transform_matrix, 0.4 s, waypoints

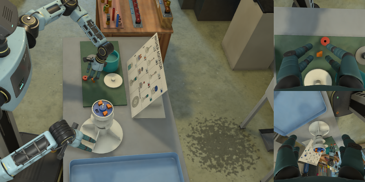R 409 -234 341, 11 41 -91, -97 26 0, 112, tips 19 -66 131, 19 66 131, -19 66 131, -19 -66 131. L 352 332 72, -33 -9 -94, -27 96 0, 34, tips 18 25 131, 19 -25 131, -19 -24 131, -19 24 131. Base. Camera 589 -855 1516, 2 62 -79, 99 12 12
right matrix: -0.237 -0.965 0.111 0.409 -0.875 0.261 0.407 -0.234 -0.422 -0.001 -0.907 0.341; gripper: 0.112; thumb: 0.019 -0.066 0.131; index: 0.019 0.066 0.131; middle: -0.019 0.066 0.131; ring: -0.019 -0.066 0.131
left matrix: -0.904 -0.271 -0.329 0.352 -0.256 0.962 -0.092 0.332 0.342 0.001 -0.940 0.072; gripper: 0.034; thumb: 0.018 0.025 0.131; index: 0.019 -0.025 0.131; middle: -0.019 -0.024 0.131; ring: -0.019 0.024 0.131
base: 0.000 0.000 0.000

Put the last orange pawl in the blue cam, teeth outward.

right matrix: -0.237 -0.965 0.111 0.409 -0.875 0.261 0.407 -0.234 -0.421 0.000 -0.907 0.341
left matrix: -0.906 -0.263 -0.332 0.351 -0.247 0.965 -0.090 0.333 0.344 0.001 -0.939 0.040; gripper: 0.033; thumb: 0.019 0.025 0.131
